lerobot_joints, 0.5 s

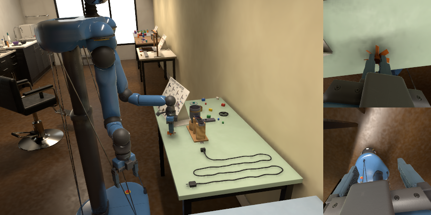R joints 80 -6 117 0 -111 -25, 135 -520 138, 0 0 -100, -82 -58 0, 94. L joints -24 7 85 0 -92 4, 446 53 44, 0 0 -100, -34 -94 0, 14. Torso joints 783. Base. Camera 202 -1451 886, 11 91 -40, 99 -14 -5
{"right_j1.pos": 79.7, "right_j2.pos": -5.8, "right_j3.pos": 116.9, "right_j4.pos": -0.1, "right_j5.pos": -111.2, "right_j6.pos": -24.9, "right_grip.pos": 100, "left_j1.pos": -23.8, "left_j2.pos": 7.1, "left_j3.pos": 85.3, "left_j4.pos": 0.2, "left_j5.pos": -92.3, "left_j6.pos": 3.7, "left_grip.pos": 15, "t1.pos": 782.5, "forward.pos": 0.0, "left.pos": 0.0, "turn_left.pos": 0.0}

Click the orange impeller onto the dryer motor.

{"right_j1.pos": 79.8, "right_j2.pos": -5.8, "right_j3.pos": 116.9, "right_j4.pos": -0.1, "right_j5.pos": -111.2, "right_j6.pos": -25.0, "right_grip.pos": 100, "left_j1.pos": -23.8, "left_j2.pos": 7.1, "left_j3.pos": 87.3, "left_j4.pos": 0.2, "left_j5.pos": -94.6, "left_j6.pos": 3.7, "left_grip.pos": 0, "t1.pos": 782.5, "forward.pos": 0.0, "left.pos": -0.1, "turn_left.pos": 0.0}
